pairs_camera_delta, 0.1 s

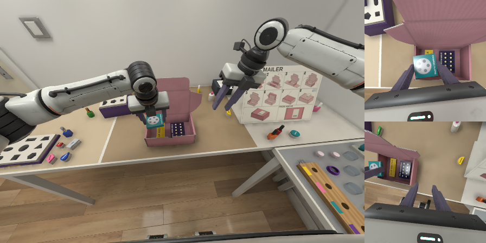R 160 -61 498, -22 58 78, 97 5 23, 46. L -124 -7 545, -9 40 91, 97 -17 17, 74. Base. Head -3 47. Camera 1323, 0 -68 -73

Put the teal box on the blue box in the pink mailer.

R: position x=+0 y=+0 z=+0 rotation rx=+0.0 ry=-0.1 rz=+0.1 | L: position x=+59 y=-2 z=+16 rotation rx=+0.2 ry=+3.5 rz=+3.6 grip=-11 | base forward=+0 left=+0 turn_left=+0.0 | head pan=+0.1 tilt=+0.1
